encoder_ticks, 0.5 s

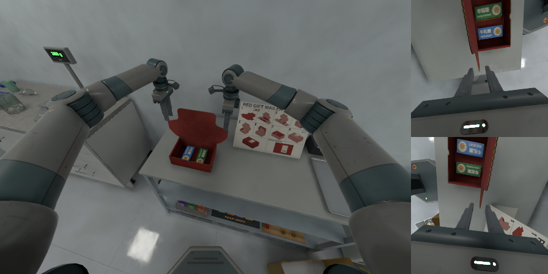R joints 82 22 -76 80 80 -99 -19, 694 -109 242, 0 -1 -100, 97 -24 0, 35. L joints 86 23 -82 59 84 -94 -69, 775 212 243, 0 0 -100, -97 25 0, 36. Torso joints 790. Base. Head 0 45. Camera 139 0 717, 70 0 -71, 0 -100 0
2982,2296,1178,2959,2962,919,1829,35,3032,2315,1117,2723,2999,980,1264,36,790,0,0,2048,2049,2561

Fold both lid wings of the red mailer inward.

2959,2297,1168,2963,2941,944,1830,27,3016,2319,1096,2733,2999,1014,1271,27,789,0,0,2048,2051,2560
